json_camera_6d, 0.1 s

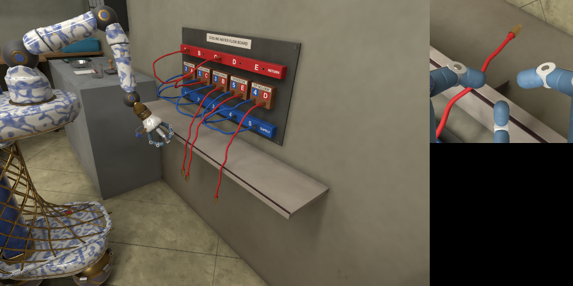R -217 -2 1181, 57 75 33, -36 -14 92, 37, tips 0 -26 133, 23 13 133, -23 13 133. Base. Camera 1314, 4 -89 -46
{"arm": {"position": [-0.217, -0.002, 1.181], "rotation": [-0.741, 0.644, -0.191, -0.359, -0.140, 0.923], "gripper": 0.037, "thumb": [0.000, -0.026, 0.133], "index": [0.023, 0.013, 0.133], "middle": [-0.023, 0.013, 0.133]}, "base": [0.000, 0.000, 0.000]}

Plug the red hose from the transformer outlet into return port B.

{"arm": {"position": [-0.221, 0.038, 1.203], "rotation": [-0.777, 0.609, -0.160, -0.317, -0.159, 0.935], "gripper": 0.036, "thumb": [0.000, -0.025, 0.132], "index": [0.023, 0.013, 0.133], "middle": [-0.022, 0.013, 0.132]}, "base": [0.000, 0.000, 0.000]}
